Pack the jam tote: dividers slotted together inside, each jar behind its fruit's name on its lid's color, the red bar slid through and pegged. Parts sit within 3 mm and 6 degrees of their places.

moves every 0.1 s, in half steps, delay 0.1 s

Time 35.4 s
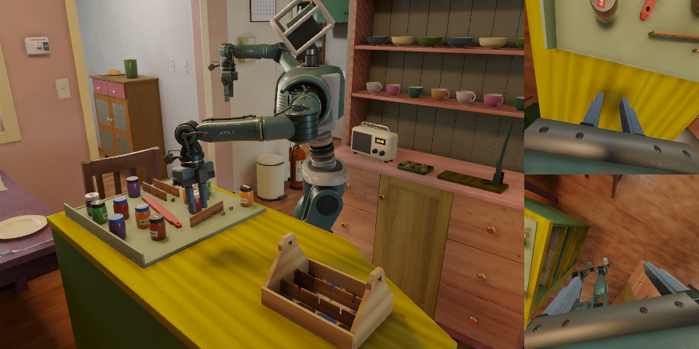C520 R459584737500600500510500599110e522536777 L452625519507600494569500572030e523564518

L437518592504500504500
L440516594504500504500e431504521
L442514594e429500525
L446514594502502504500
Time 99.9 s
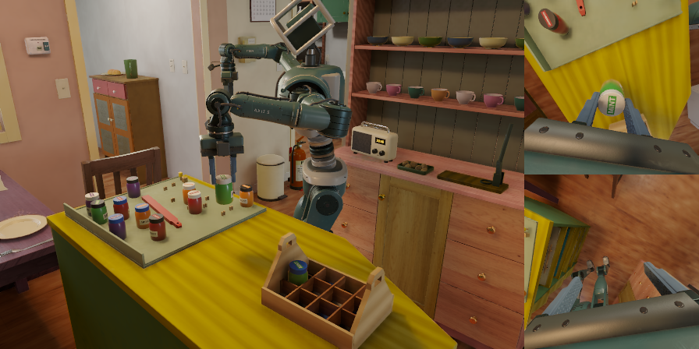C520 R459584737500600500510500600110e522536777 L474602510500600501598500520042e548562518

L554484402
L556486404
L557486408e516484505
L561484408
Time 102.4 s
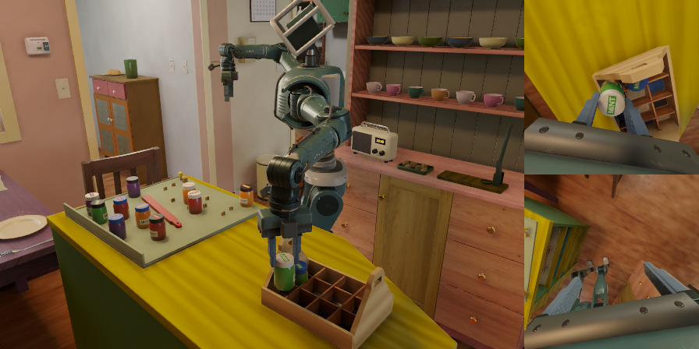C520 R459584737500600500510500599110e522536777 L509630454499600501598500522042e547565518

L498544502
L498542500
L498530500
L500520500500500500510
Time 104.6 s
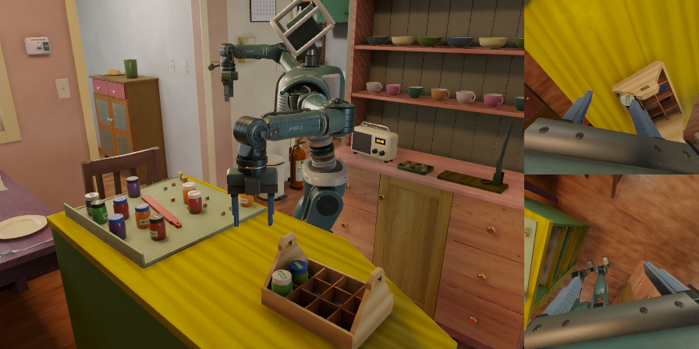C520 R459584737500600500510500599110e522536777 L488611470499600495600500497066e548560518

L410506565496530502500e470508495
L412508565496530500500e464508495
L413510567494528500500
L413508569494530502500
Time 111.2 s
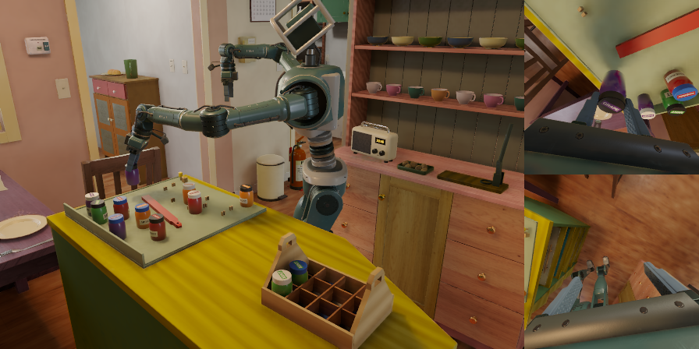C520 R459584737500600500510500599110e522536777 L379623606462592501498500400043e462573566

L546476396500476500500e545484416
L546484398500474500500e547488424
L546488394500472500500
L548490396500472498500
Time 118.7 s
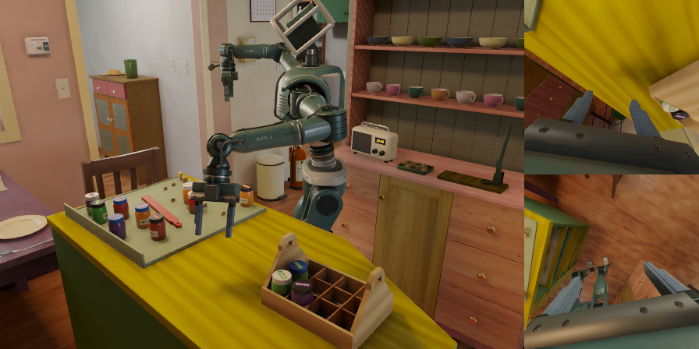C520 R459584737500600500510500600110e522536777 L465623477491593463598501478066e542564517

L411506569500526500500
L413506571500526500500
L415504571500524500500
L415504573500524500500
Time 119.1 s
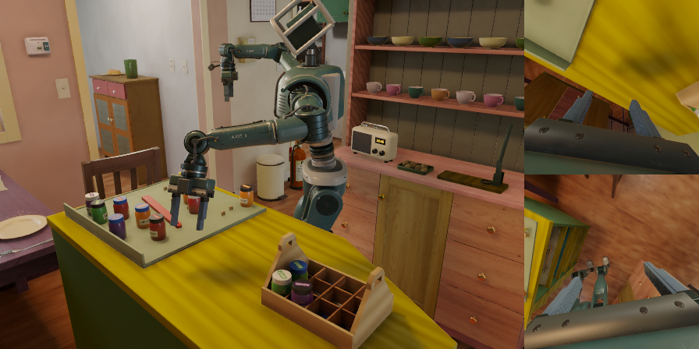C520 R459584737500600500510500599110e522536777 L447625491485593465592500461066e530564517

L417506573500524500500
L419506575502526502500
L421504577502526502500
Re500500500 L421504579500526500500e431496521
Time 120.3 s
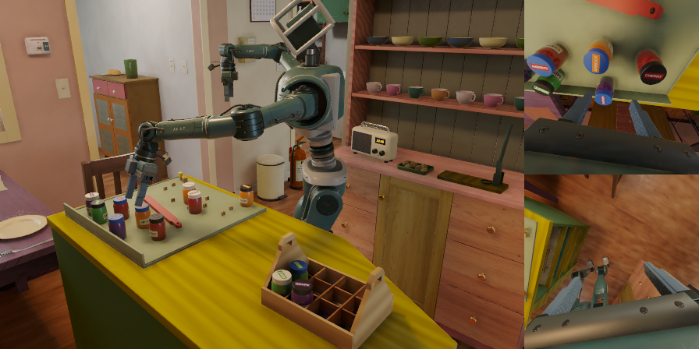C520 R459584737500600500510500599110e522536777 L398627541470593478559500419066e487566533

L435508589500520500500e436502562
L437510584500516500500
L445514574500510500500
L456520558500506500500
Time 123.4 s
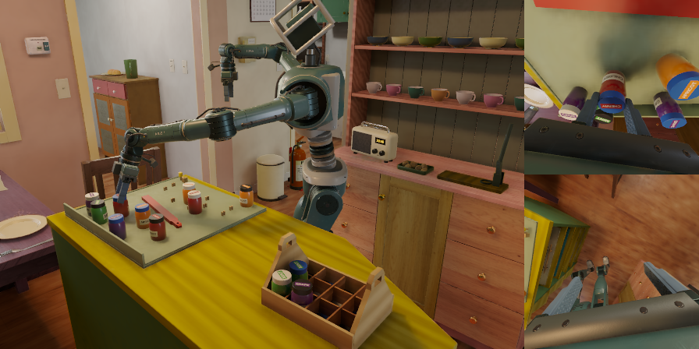C520 R459584737500600500510500599110e522536777 L379636567466593484544501410043e468572554

L532414457500488500500e530454453
L550426436500482500500
L561444422500480500500
L567464413500476500500
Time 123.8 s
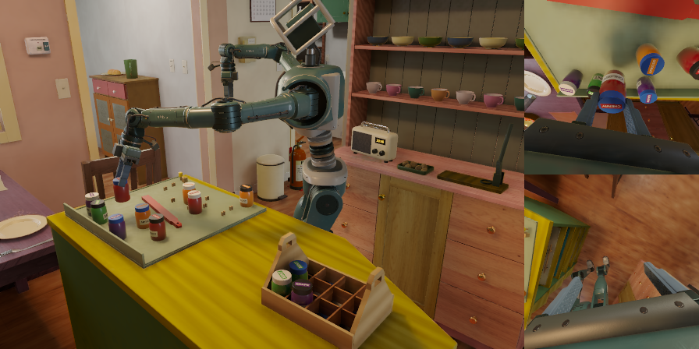C520 R459584737500600500510500599110e522536777 L387618557468593481552500415043e477562541

L569478411500474500500
L571486409500472500500
L573490409500472500500
L577492411500472498500
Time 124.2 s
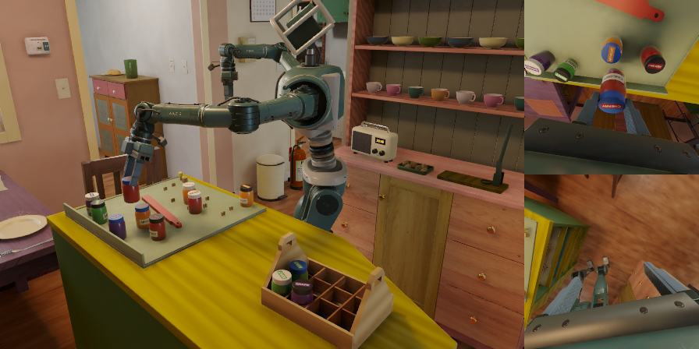C520 R459584737500600500510500599110e522536777 L399614541471593476565501424043e487562532

L577492411500474498500
L579492411500474500500
L579492413500472500500
L581492417500472500500
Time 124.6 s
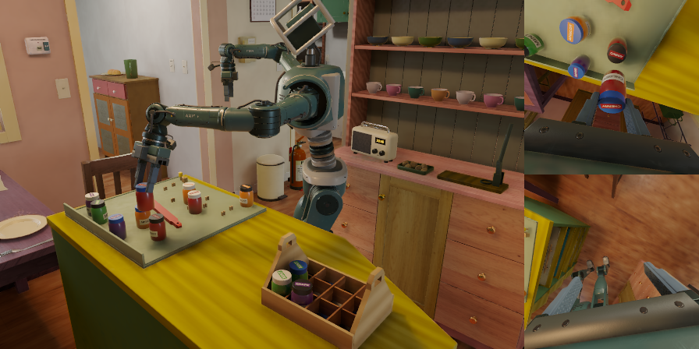C520 R459584737500600500510500599110e522536777 L415612522476593471579501438043e502562524

L581490419500474500500
L583490419500472500500
L585490423500472498500
L587492425500472498500
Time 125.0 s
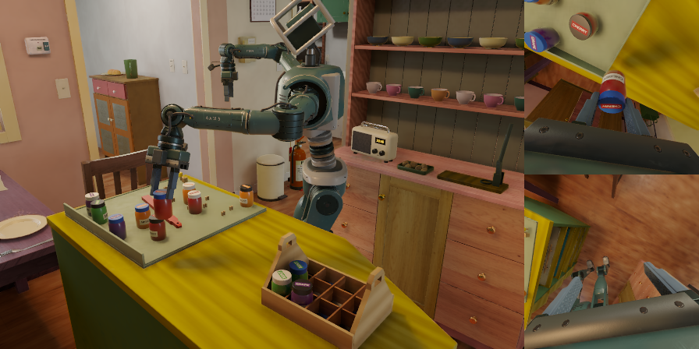C520 R459584737500600500510500599110e522536777 L435610503483593467591501458043e521564518

L587492427500474500500
L591490426500474500500e566512495
Re500506500 L593490428500472500500e562516498
L593490430500472500500e558514502
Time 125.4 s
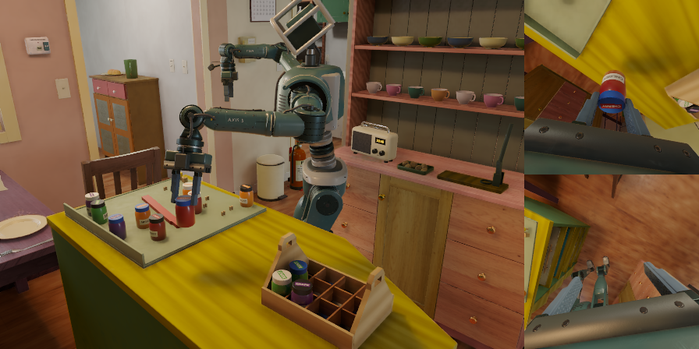C520 R459584737500600500510500599110e522537777 L453608487490593464597501476043e534566517

L594490434498474500500e558512504
L598492436500472498500
L598492438500472498500
L598490438500472500500
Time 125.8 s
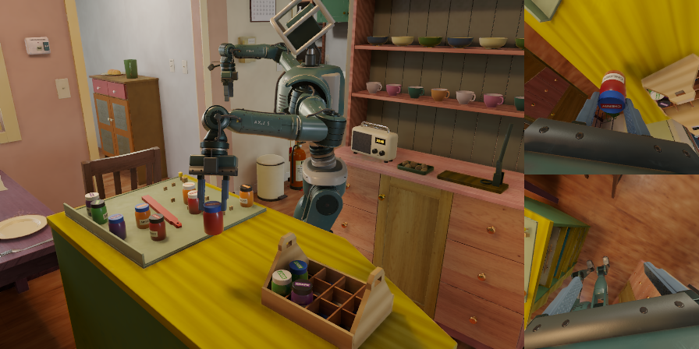C520 R459584737500600500510500599110e522536777 L471607475496593463600501493043e543567518

L598492442500474500500
L600492444500474500500e542510510
L600492446498474500500e538512511
L602492448500472500500
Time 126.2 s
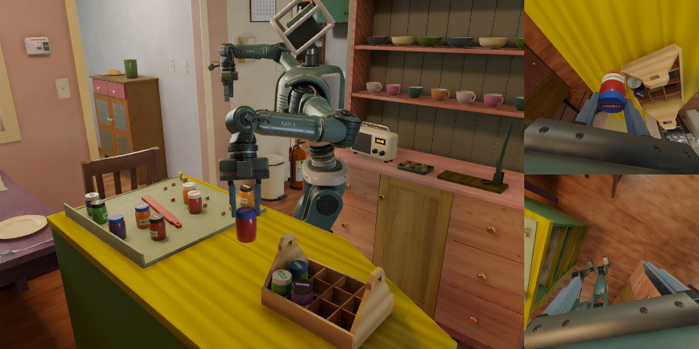C520 R459584737500600500510500599110e522536777 L491605463504593463599501512043e553569519

L604492450500472498500
L606492452500472498500
L604492454498474500500
L604496454498474500500e520504507
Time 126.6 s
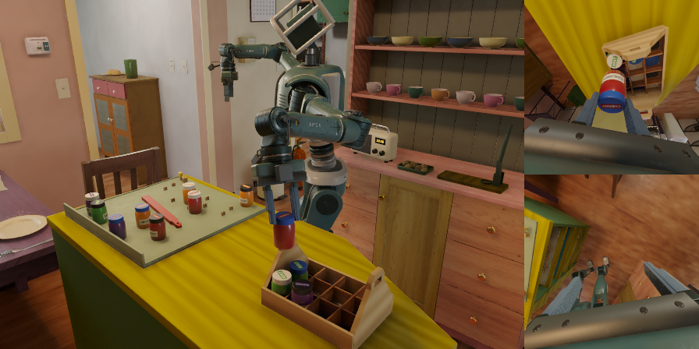C520 R459584737500600500510500599110e522536778 L515603451512593465594501534043e561569522

L604504456500472500500
L600522458500474500500
L595540460500476500500
L579562467500480498500
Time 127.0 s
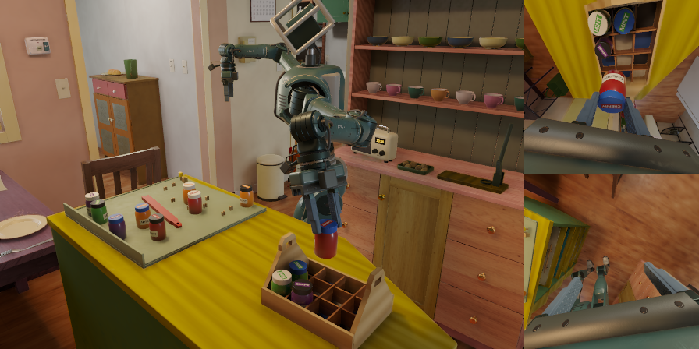C520 R459584737500600500510500599110e522536777 L534605443517593467587501550043e564569523

L559580474500484498500
L535586483498490500500
L518578491498494500500
L506554498
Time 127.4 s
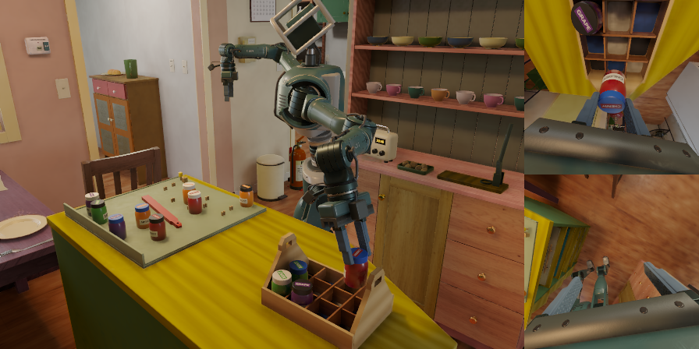C520 R459584737500600500510500599110e522536777 L548620437522593470580501560043e564573523

L500532500
L500514500
hold
L500500500
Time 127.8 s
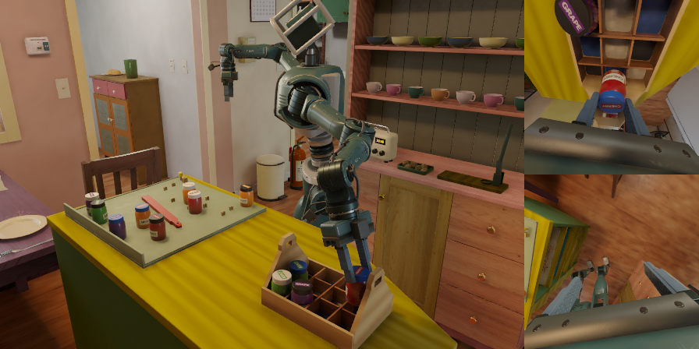C520 R459584737500600500510500599110e522536777 L548628437522593470580501561043e563576524

L498500500
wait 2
L504506496
L508516492
L506528492502500500500
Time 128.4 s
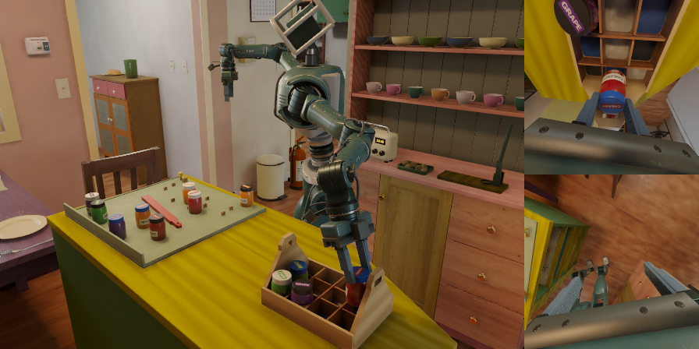C520 R459584737500600500510500599110e522536777 L549629436522593470580501560043e562576523

L504538496
L502542498
L502540500
L500530500
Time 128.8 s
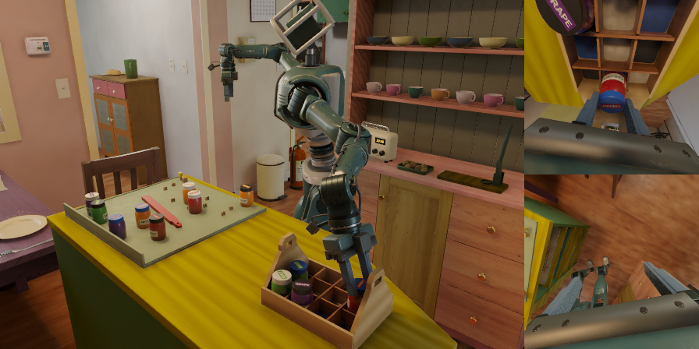C520 R459584737500600500510500600110e522536777 L549636435522593470580500561043e560578523

L498518500500500500510
L500508500500500500509
hold
hold
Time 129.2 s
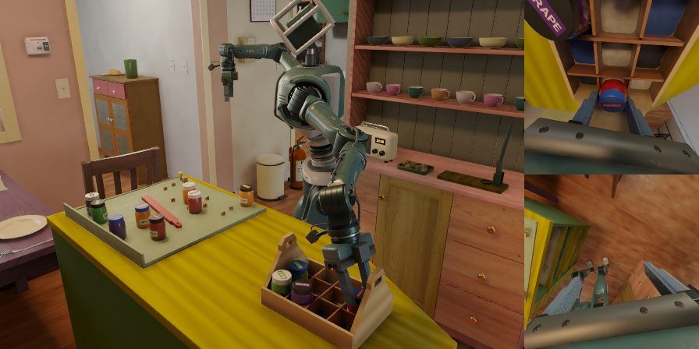C520 R459584737500600500510500599110e522536777 L549641435522593470580501560052e559580523

hold
hold
L500492500
L500480500
L500462500
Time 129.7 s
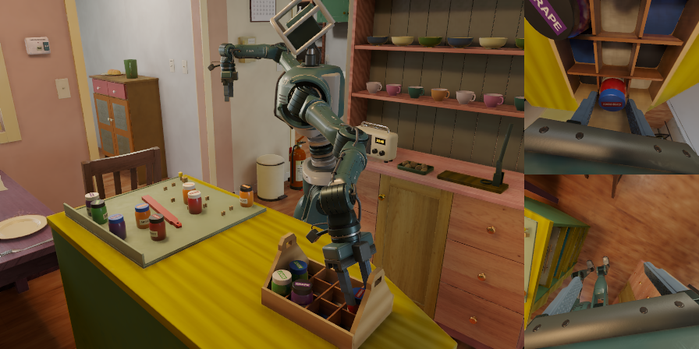C520 R459584737500600500510500599110e522536777 L549640435522593470580501560052e559580523

L500444500
L500424500e510476500
L500412500
L500420502
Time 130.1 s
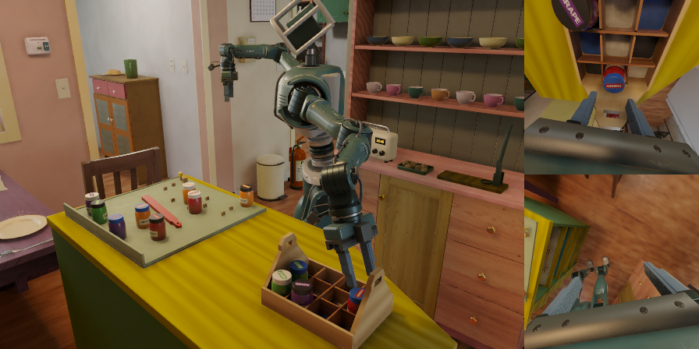C520 R459584737500600500510500599110e522536777 L550627435522593470580501560052e561576523

L498432500
L500454500
L500472500
L500488500
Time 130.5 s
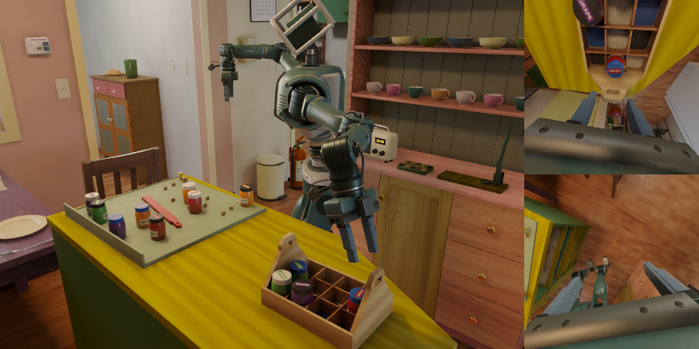C520 R459584737500600500510500599110e522536777 L550614435522593470580500560052e562570522

hold
L500500500
hold
B501499499
B507495495
B517487486
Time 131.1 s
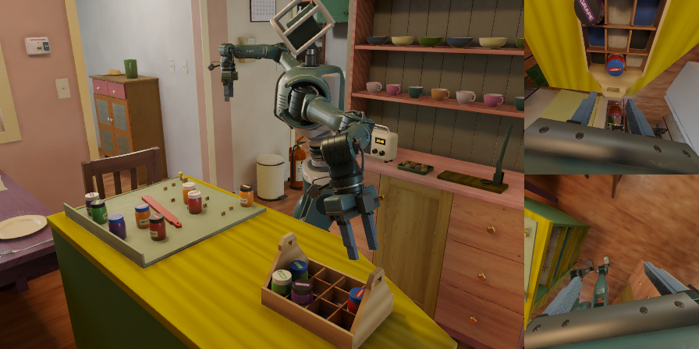C520 R459584738500600500510500599110e522536778 L549613435522593470580500560052e560570523

B529478477
B537472470
B540470468
B537472470
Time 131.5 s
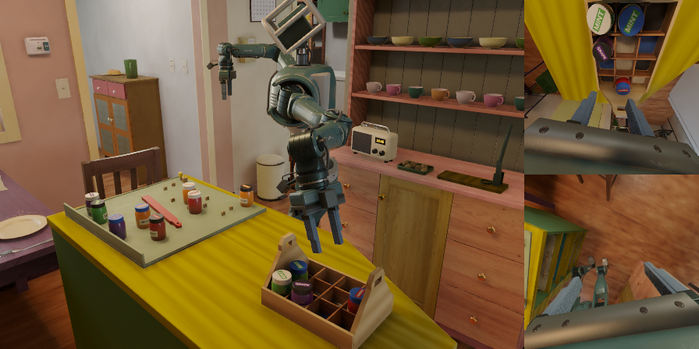C520 R455584751500600500516500599110e520536788 L527613444520593469583500556052e544570531

B529477477
B518486486
hold
hold
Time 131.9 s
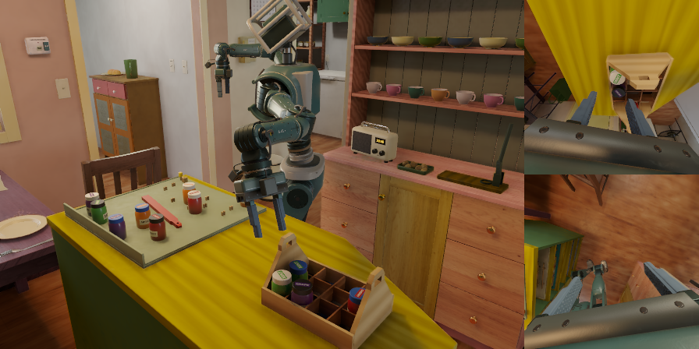C520 R450585770500600499523501597110e518536801 L501612458518593467587500550052e525570543

hold
hold
hold
hold
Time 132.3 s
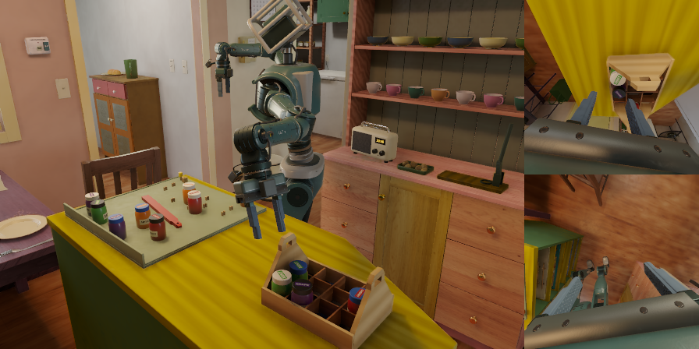C520 R451584769500600500523500597110e518536801 L502613458518593468587500550052e525570542

hold
L492502504
L478502511
L459502522500496500500
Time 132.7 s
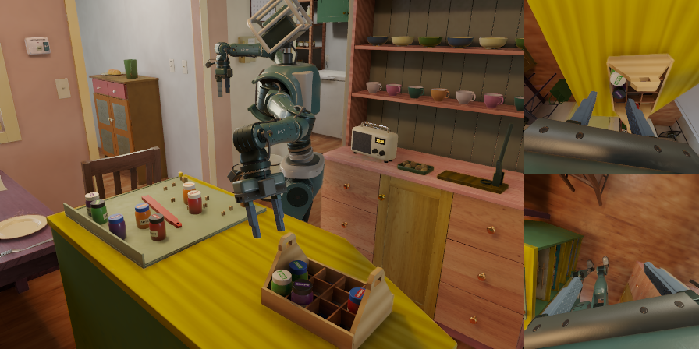C520 R451584769500600500523500597110e518536801 L500613458518593468587500550052e525570543

L439504530502492502514
L422508543504484504500
L408510552508476504500
L400510556508470506500
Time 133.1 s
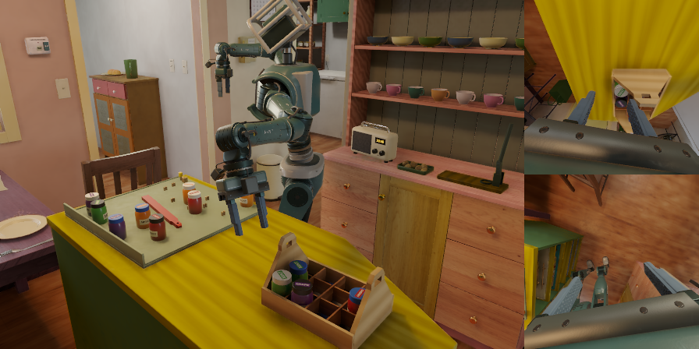C520 R451584769500600500523500597110e518536801 L489614464519594470584501555062e522570542

L402510556508466508500
L402512558508464510500
L402512558508464510500
L402510558508464510500
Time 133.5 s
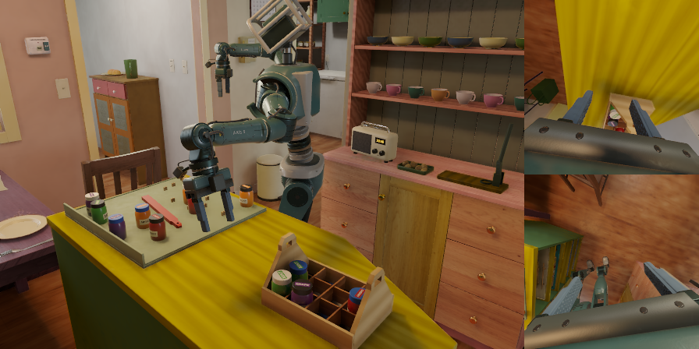C520 R451584769500600500523500597110e518536801 L466617478520596482566501575066e507570540

L400510560508464510500
L402510562506464510500
L404512564506464512500
L404512566504464512500
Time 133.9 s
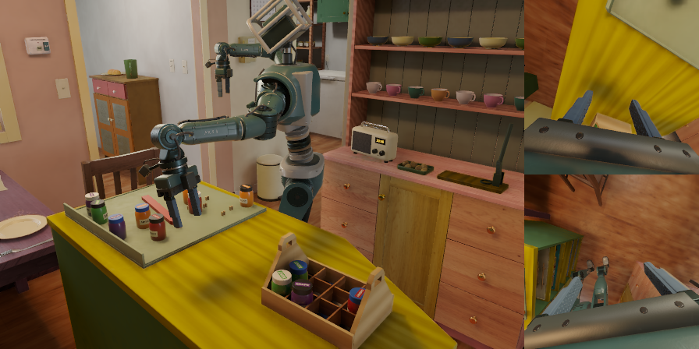C520 R450584769500600500523500597110e518536801 L448619488518598490547500588066e497568541

L406512566504464512500
L406512566504464512500
L406512566503464514500
L407512568501466514500
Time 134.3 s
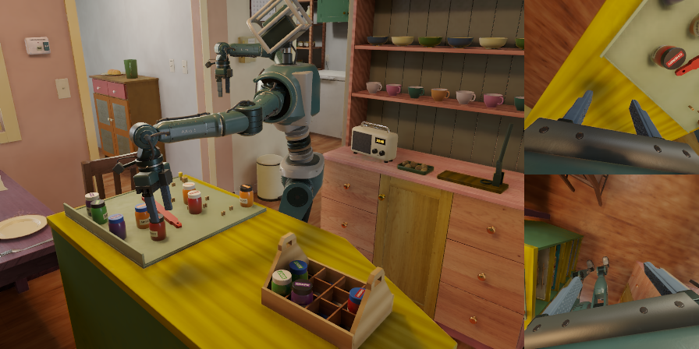C520 R450584769500600500523500597110e518536801 L429621502511599498523500597066e487565543

L409510570500466512500
L411510571500464512500
Re500500500 L411510573501464514500e455486520
L413512573501464514500
